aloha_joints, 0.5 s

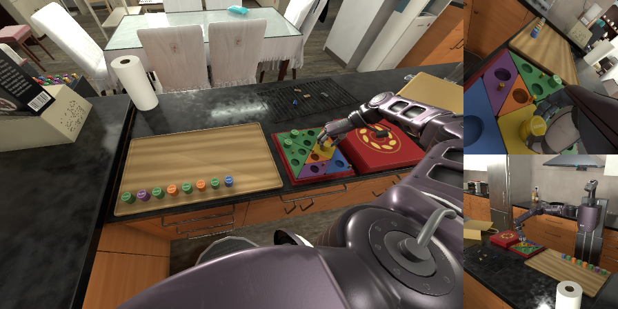R joints 80 82 -106 58 140 -75 -104, 364 -504 51, -5 0 -100, 40 92 -2, 26, tips 12 19 104, 20 57 105, 5 57 105, -9 36 47, -18 35 43. Torso joints 666. Base. Head -19 56. Camera 118 -27 546, 54 -18 -83, -32 -95 0
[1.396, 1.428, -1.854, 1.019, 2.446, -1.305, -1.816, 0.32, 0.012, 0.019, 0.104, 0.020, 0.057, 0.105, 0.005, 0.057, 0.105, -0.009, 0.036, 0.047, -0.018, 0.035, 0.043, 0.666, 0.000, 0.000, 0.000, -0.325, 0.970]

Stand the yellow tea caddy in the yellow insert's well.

[1.362, 1.434, -1.851, 1.008, 2.508, -1.287, -1.880, 0.14, 0.014, 0.031, 0.102, 0.019, 0.052, 0.104, 0.005, 0.051, 0.103, -0.009, 0.035, 0.047, -0.018, 0.034, 0.044, 0.666, 0.000, 0.000, 0.000, -0.325, 0.970]
